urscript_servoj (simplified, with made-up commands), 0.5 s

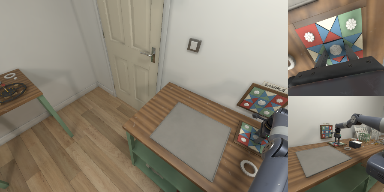R joints 6 88 12 0 78 -99, 755 -77 33, 4 0 -100, 100 5 4, 56. Torso joints 541. Base. Camera 5 206 771, 55 46 -70, 65 -76 0
servoj([0.1122, 1.5307, 0.2012, 0.0031, 1.3696, -1.7310])
rq_move(124)
set_torso([0.541])
set_base([0.000, 0.000, 0.0000])

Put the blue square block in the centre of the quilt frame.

servoj([0.1124, 1.5301, 0.2022, 0.0026, 1.3705, -1.7312])
rq_move(89)
set_base([0.000, 0.000, -0.0003])
